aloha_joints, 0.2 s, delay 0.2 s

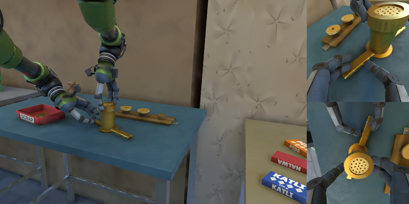R joints -49 34 38 12 -111 19, 382 163 100, 0 0 -100, 86 51 0, 54, tips 0 -35 145, 12 36 146, -12 37 147. L joints 44 -14 75 43 -94 -25, 363 246 30, 72 -35 -60, -57 -79 -22, 29, tips 0 24 146, 12 -23 146, -12 -23 146. Torso joints 829. Base. Camera -1 -509 328, 65 71 -28, 74 -67 1
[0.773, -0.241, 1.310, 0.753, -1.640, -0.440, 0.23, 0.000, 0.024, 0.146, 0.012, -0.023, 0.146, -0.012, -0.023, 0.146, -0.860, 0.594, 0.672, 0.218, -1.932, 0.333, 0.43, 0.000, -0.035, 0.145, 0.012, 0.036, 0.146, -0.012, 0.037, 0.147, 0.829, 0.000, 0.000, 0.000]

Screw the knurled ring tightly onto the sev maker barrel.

[0.768, -0.220, 1.265, 0.751, -1.638, -0.419, 0.25, 0.000, 0.023, 0.145, 0.012, -0.023, 0.146, -0.012, -0.027, 0.149, -0.808, 0.522, 0.798, 0.456, -1.858, 0.724, 0.31, 0.000, -0.016, 0.140, 0.012, 0.020, 0.143, -0.012, 0.020, 0.144, 0.828, 0.000, 0.000, 0.000]
